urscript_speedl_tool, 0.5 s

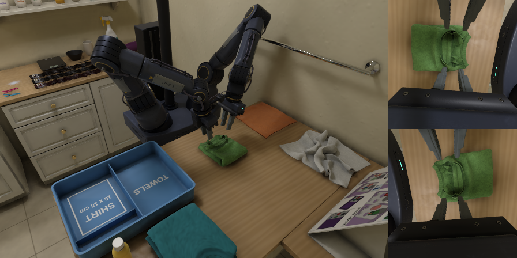R 53 640 802, 16 98 12, 60 0 -80, 26. L 138 640 866, -17 98 -12, -60 0 80, 26. Base. Camera 733, 0 61 79, 100 0 0

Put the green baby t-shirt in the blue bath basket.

speedl(in_tool([0.019, 0.026, 0.002, 0.00, -0.09, 0.00]), a=5) # right
rq_move(216) # right
speedl(in_tool([-0.031, -0.030, -0.013, 0.01, -0.08, -0.06]), a=5) # left
rq_move(184) # left
set_base([0.000, 0.000, 0.000])
